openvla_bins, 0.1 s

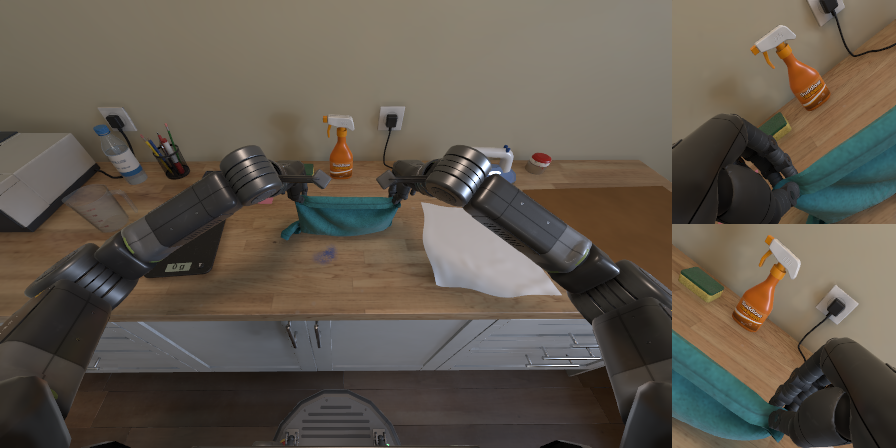R 139 -64 596, -9 50 86, -11 -87 49, 0, tips 14 40 125, 20 53 126, 3 51 126, -13 47 122, -28 49 109. L -84 -63 596, 9 50 86, -10 86 -50, 0, tips 17 -43 122, 21 -57 125, 4 -56 124, -12 -53 122, -28 -54 109. Base. Head 0 48. Camera 1480, 0 -67 -74

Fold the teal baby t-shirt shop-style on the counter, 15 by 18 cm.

128 118 124 133 127 129 0 128 128 128 128 128 128 128 128 128 128 128 128 128 128 128 128 118 125 133 129 127 0 128 128 128 128 128 128 128 128 128 128 128 128 128 128 128 128 128 128 128 128
